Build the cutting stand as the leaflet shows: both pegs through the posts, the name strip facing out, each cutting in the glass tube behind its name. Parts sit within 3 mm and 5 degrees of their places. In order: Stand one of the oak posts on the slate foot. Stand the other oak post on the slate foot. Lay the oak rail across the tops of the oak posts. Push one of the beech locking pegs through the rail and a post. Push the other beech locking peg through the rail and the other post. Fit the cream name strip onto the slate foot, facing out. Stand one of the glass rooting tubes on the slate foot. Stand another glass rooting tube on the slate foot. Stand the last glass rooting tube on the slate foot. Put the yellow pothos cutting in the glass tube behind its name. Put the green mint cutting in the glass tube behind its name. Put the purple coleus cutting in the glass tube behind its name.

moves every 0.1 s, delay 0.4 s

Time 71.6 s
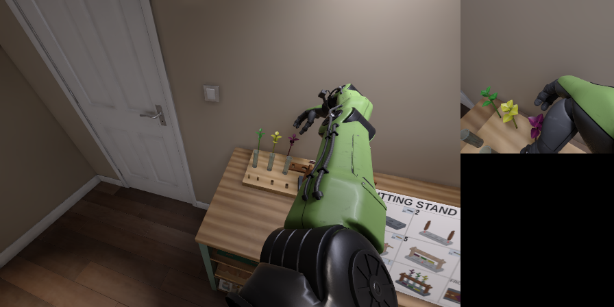C540 R587604417452587490512518598072t514503624i524590625m506590626r490540566e573555335 E451540

R527551479499505492500
R521552480499504491500
R512545485500502490500
R505537490500501491500
R500524495501501493500
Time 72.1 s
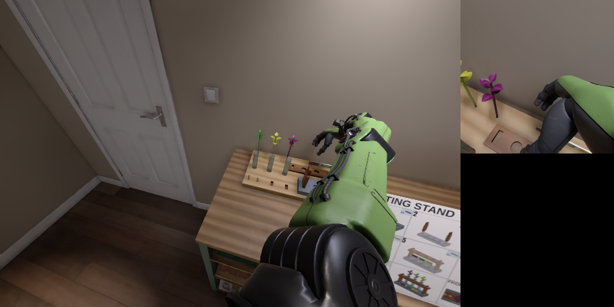C540 R609628407463593497525513596072t514503624i524590625m506590626r490540566e582564327 E451540

R498514499501500494500
R498506501501500497500
hold
hold
hold
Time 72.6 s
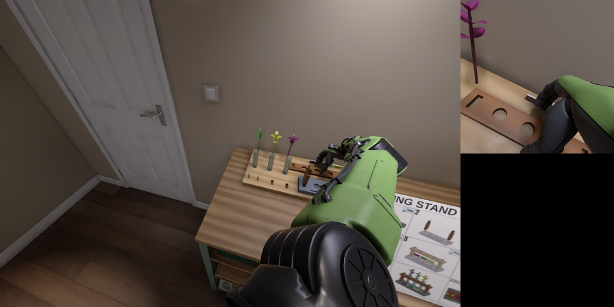C540 R614647401477597498529509595072t514503624i524590625m506590626r490540566e585565323 E451540

hold
hold
R499499501
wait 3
R499503500500500499500
R499506500501500498500
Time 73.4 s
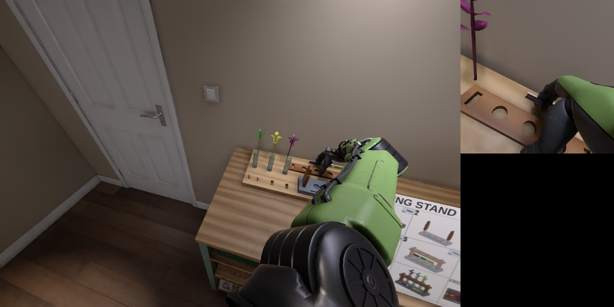C540 R613648401479598499530507595072t514503624i524590625m506590626r490540566e585565324 E451540

R499507500502501498500
R499508499502501498500
R499509499502501498500
R499508499503501498500
R499507500503501499500
R500506499502501499500
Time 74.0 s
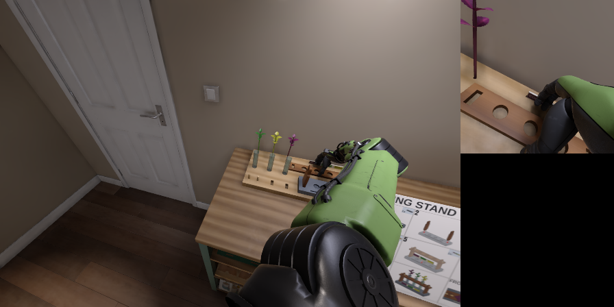C540 R613650401481598501530505595072t514503624i524590625m506590626r490540566e585565323 E451540

R500504499501501499500
hold
hold
Rt501504500i500495500m499496500
Ri500494500m500495500
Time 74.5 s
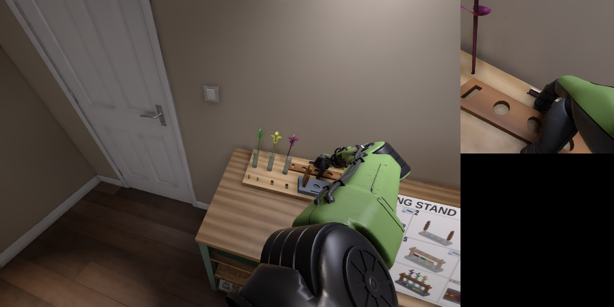C540 R613654401484599506532500595072t514503624i524590625m507590625r490540566e586567322 E451540

Rt500504500i500494500
Rt500504500i500494500m500495500
Rt500504500i500494500m499495500
Rt500504500i500495500m499500500
Rt500504500i500495500
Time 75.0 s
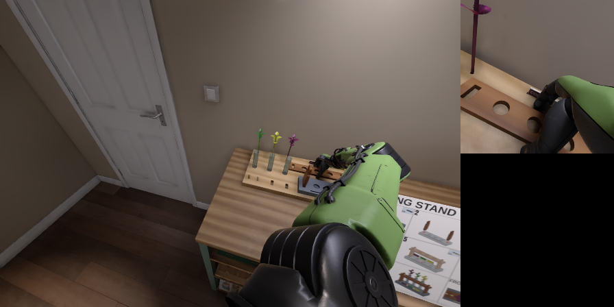C540 R613654402485599506532499595065t515507624i524585625m507588625r490540566e586567322 E451540

Rt500504500i500495500
Rt500504500i500500501
Rt500505500i500498500m500497500
Rt501517498i499492499m500491500r500500498
Rt502528495i499484497m499484498r500500497
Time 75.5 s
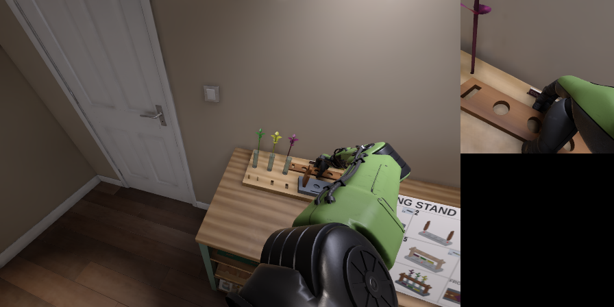C540 R613654402484599506532499595057t515512625i524578626m507589625r490540566e586567322 E451540

Rt502530493i498483496m499483497
Rt504530492i498477495m499484497r500500497
Rt504530492i498476495m500489499r500500497
Ri498476495
Rm500490499r500500497
hold
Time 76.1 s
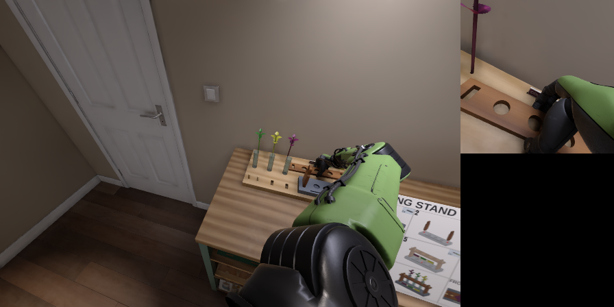C540 R613654401484599506532500595048t514517624i524579625m506581624r490540563e586567322 E451540

R499497500t504531492r500501497e500496500
R499492500e500491500
R500489500e500489500
R500492499t505531492r500501498e500492500
R500496499
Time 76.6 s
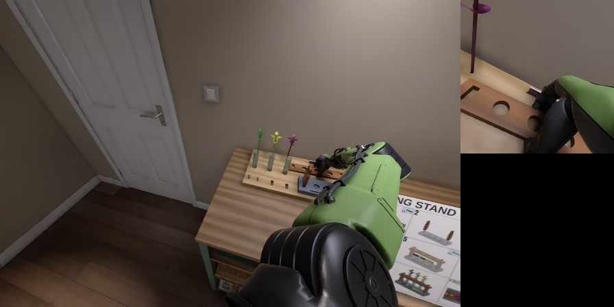C540 R613654401484599505533500595048t514516624i525579625m507580625r490540559e586567322 E451540

hold
hold
hold
R500496500500499500500
R500492500499497501500
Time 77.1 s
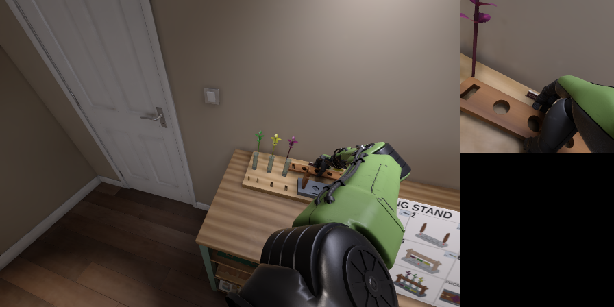C540 R613654401484599505532500595048t515516624i525579625m507580625r490542556e586567322 E451540

R501487500497495502500
R501484499496493502500
R501482498496493502500
R501482498497493502500
R500485498498494501500
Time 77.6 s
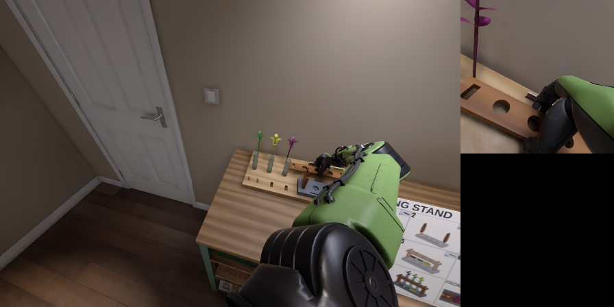C540 R613651401482598503529503596048t515516624i525579625m507580625r490542556e586566322 E451540

R500490498498496501500
R499495498
R500498499
hold
hold
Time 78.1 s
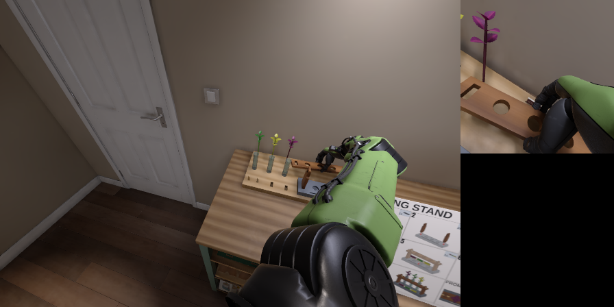C540 R614644400480598495517509598048t515516624i525579625m507580625r490542556e585565324 E451540

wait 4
R500498499
R500493499e500493500
R500486499e500485500
R499479499t505532492i497476495r500501500e500479500
R499474499e499477501
R499471500e499476501
R499472499e499477501
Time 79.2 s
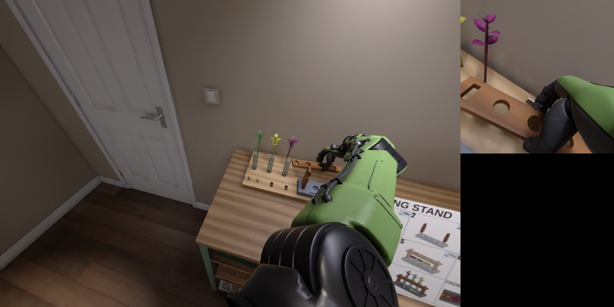C540 R614643400480598494517509598048t515516624i525579625m507580625r490542556e584564323 E451540

R499474499e500477500
R499475499e500477500
R499475499e500477500
R499476498e500477500
R499476498e500477500
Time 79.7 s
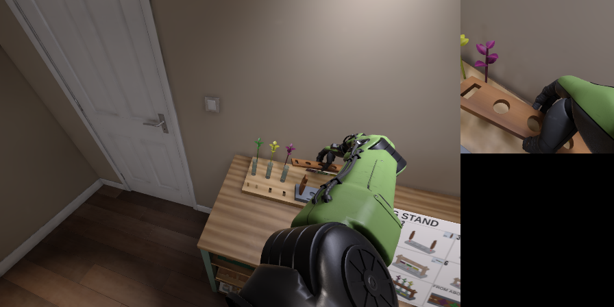C540 R614642400479598494517510598048t516516625i524579626m507580625r490543556e584564324 E451540

R499476499e500478500
R499477499e500478500
R499481499e501478499
R499488498e501485499
hold
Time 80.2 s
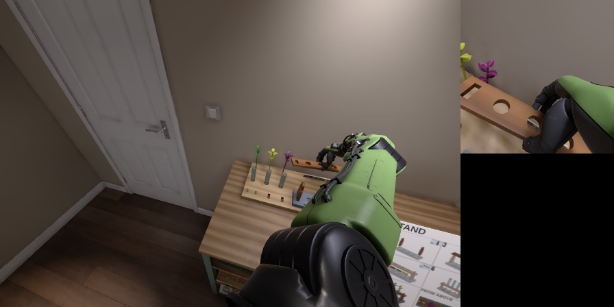C540 R614642400479598494517510598048t516516625i524579626m507580625r490543556e584564324 E451540

hold
hold
hold
hold
R498493503500503502500
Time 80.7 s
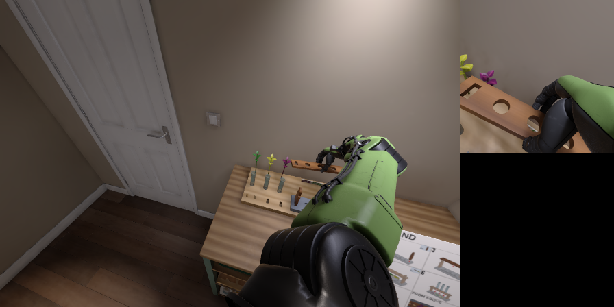C540 R614644400479598495517509598048t516516625i524579626m507580625r490543556e585565324 E451540

R495488507499505504500
R494487508499506505500
R494489507499505505500
R496492504499503503500
hold
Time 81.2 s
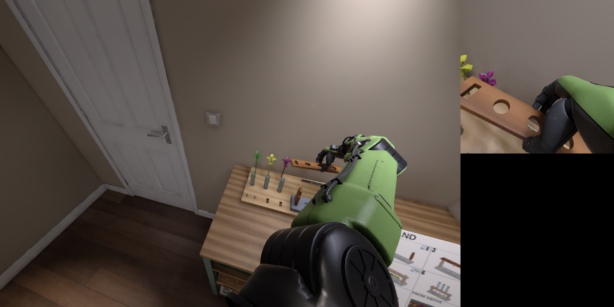C540 R613642401477597495520510598048t516516625i524579626m507580625r490543556e584564324 E451540

Rt503532491
hold
R500500500
B500500492
B500500478
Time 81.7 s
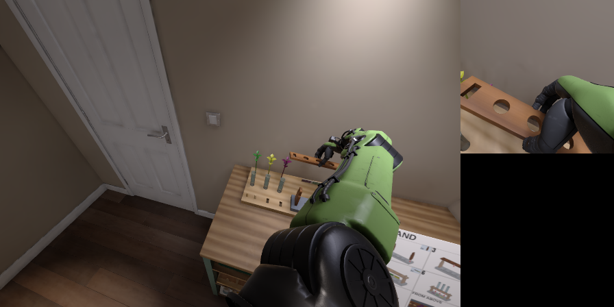C540 R611639403472596495525513596048t516516625i524579626m507580625r490543556e583563326 E451540

R502499499 B500500462
R503499498 B500500448
R503499498501501501500 B500500437
R502500498 B500500430
R501499499 B500500427
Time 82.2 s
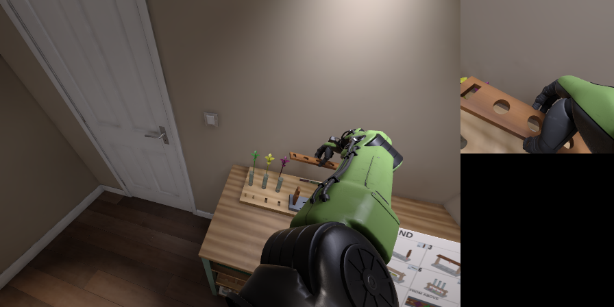C540 R611639403472596495525512596048t515516624i524579626m507580625r490543556e585563324 E451540

R500499499 B500500427
B500500431
B500500438
B500500449
R498499500 B500500463
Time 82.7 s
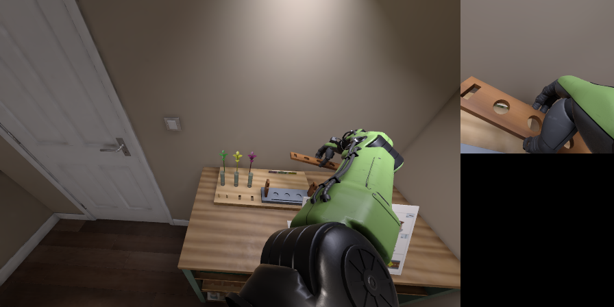C540 R612639403471596496526512596048t515516624i524579626m507580625r490543556e586564323 E451540

R497499501 B500500479
hold
R496499502499499499500
R498499501
R500499500500500500500
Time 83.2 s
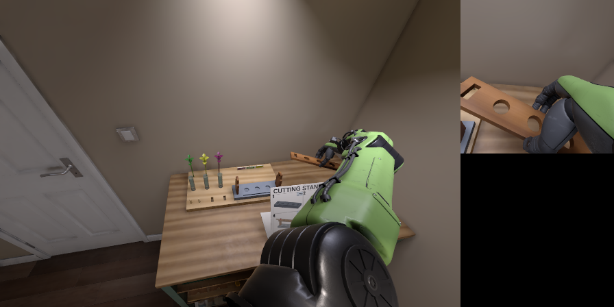C540 R611639403471596496525512596048t515516624i524579626m507580625r490543556e583564325 E451540

hold
hold
hold
hold
R493504502500499500500
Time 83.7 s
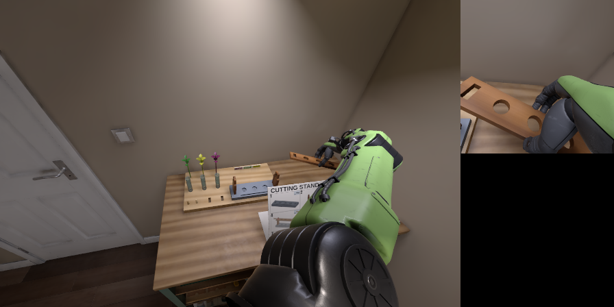C540 R611639403472596495525512596048t515516624i524579626m507580625r490543556e583564325 E451540

R485510504501498499500
R473516507501496498500
R462518509502493498500
R450518513503491498500
R441516514504490497500
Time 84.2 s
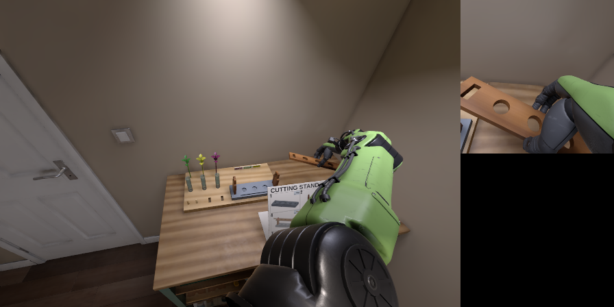C540 R608641404472596496524511596048t515516624i524579626m507580625r490543556e583563326 E451540

R435512513505489497500
R434507511506489498500
R433504507506489498500
R433503501506489498500
R435503494505490498500
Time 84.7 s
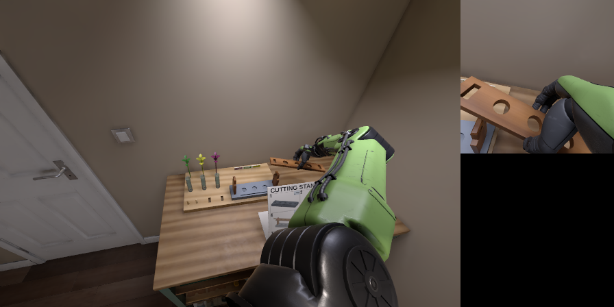C540 R582650410477597497508505600048t515516624i524579626m507580625r490543556e578560330 E451540

R437502487504490498500
R447505480501492498500
R461509477499495498500
R477511479497499498500
R489510485497501499500
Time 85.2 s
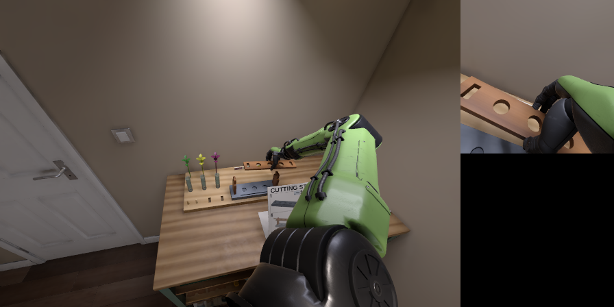C540 R547652410482598502489496599048t515516624i524579626m507580625r490543556e572555335 E451540

R496505492
hold
hold
hold
R500500500
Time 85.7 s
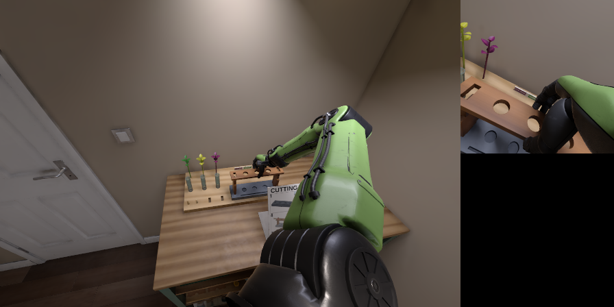C540 R535657401485599499486499599048t515516624i524579626m507580625r490543556e568552338 E451540

R501500500500501499500
hold
R500500499
hold
hold
hold
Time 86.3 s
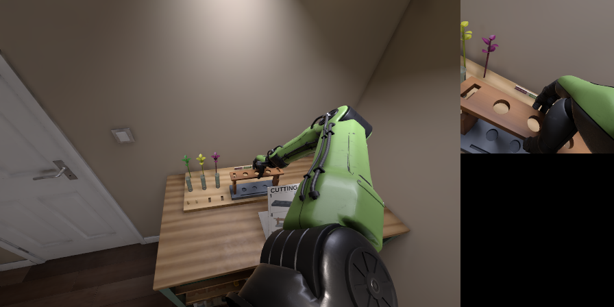C540 R536657401485599499487499599048t515516624i524579626m507580625r490543556e568552338 E451540

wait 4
R500501500
R499507500e499507500
R499512500e499512500
R500511500e499511500
Re500505500
hold
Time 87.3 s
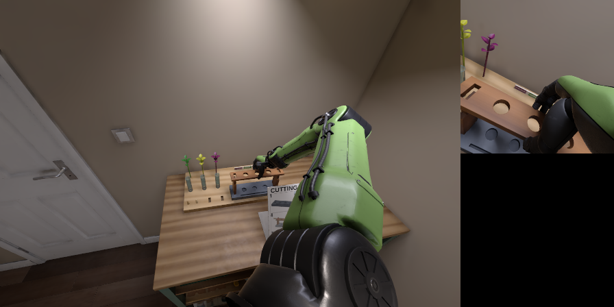C540 R536657401485599499487499599048t515516624i524579626m507580625r490543556e568552338 E451540

hold
hold
hold
R499500500
hold
